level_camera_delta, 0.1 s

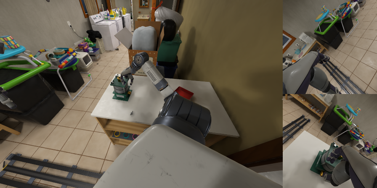R -103 448 552, 0 100 0, -96 0 28, 36, tips 16 21 124, 24 72 125, 6 72 125, -10 41 66, -21 39 59. L -487 255 225, 0 100 0, 85 0 -52, 96, tips 15 12 123, 21 -106 124, 4 -106 125, -13 -107 122, -28 -104 102. Base. Head -58 46. Camera 660, 0 72 70, 100 0 0

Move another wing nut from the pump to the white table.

R491485543500502500501t500500500i500500500m500500500r500500499l500500500 L500500500500500500500 B500500500
